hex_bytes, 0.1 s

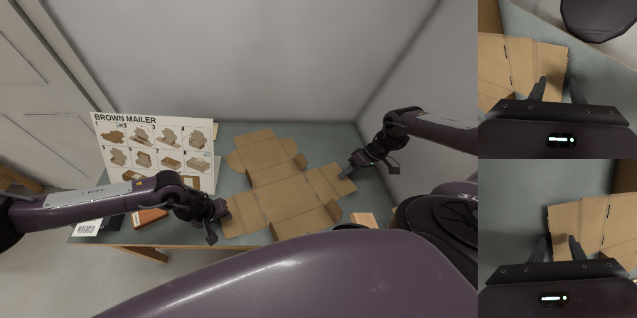R 436 644 378, -33 94 -13, -88 -35 -32, 45. L -59 645 201, 33 94 12, -88 35 -32, 45. Base. Head -20 54. Camera 672, 0 81 58, 100 0 0

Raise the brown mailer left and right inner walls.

80984B8047277F58089858037BE8058E78057FE96F800800800800800
